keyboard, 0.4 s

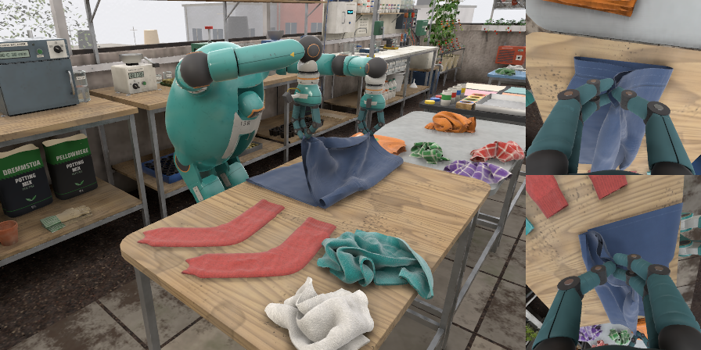R 123 322 1048, 0 100 -1, -60 1 80, 0, tips 0 -5 142, 12 8 145, -12 6 144. L 394 410 1350, 0 100 0, 79 0 -62, 0, tips 0 6 142, 12 -7 145, -12 -7 145. Base. Camera 1317, 0 39 92, 100 1 0

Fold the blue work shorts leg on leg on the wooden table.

B 2 0 0.0
